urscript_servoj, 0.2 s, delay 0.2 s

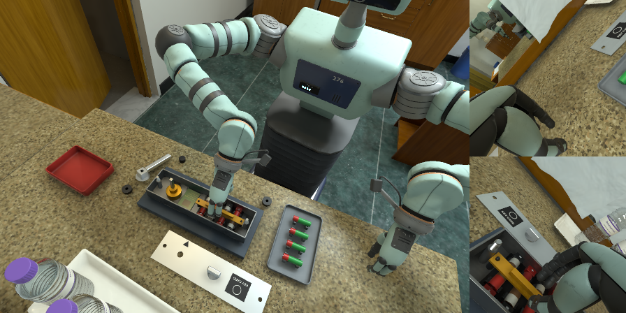R joints 109 53 -88 104 81 -78 101, 605 -69 76, 0 0 -100, 99 11 0, 19, tips 13 24 104, 20 55 106, 6 55 105. L joints 99 92 -80 125 84 -76 94, 546 282 111, 0 0 -100, -99 -11 -1, 9, tips 13 -24 105, 13 -55 105, 5 -37 63. Torso joints 119. Base. Camera 852 72 646, -56 -27 -79, -52 85 8
servoj([1.8964, 0.9182, -1.5406, 1.8176, 1.4133, -1.3535, 1.7707]) # right
rq_move(196) # right
set_thumb([0.013, 0.024, 0.104]) # right
set_index([0.020, 0.055, 0.106]) # right
set_middle([0.006, 0.055, 0.105]) # right
servoj([1.7279, 1.5987, -1.4015, 2.1818, 1.4644, -1.3240, 1.6432]) # left
rq_move(227) # left
set_thumb([0.013, -0.024, 0.105]) # left
set_index([0.013, -0.055, 0.105]) # left
set_middle([0.005, -0.037, 0.063]) # left
set_torso([0.119])
set_base([0.000, 0.000, 0.0000])

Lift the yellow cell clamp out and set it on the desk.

servoj([1.8703, 0.9050, -1.5472, 1.8120, 1.3760, -1.3407, 1.7824]) # right
rq_move(231) # right
set_thumb([0.013, 0.029, 0.104]) # right
set_index([0.020, 0.049, 0.106]) # right
set_middle([0.006, 0.049, 0.105]) # right
rq_move(225) # left
set_thumb([0.013, -0.023, 0.105]) # left
set_index([0.013, -0.054, 0.105]) # left
set_base([0.000, 0.000, 0.0003])
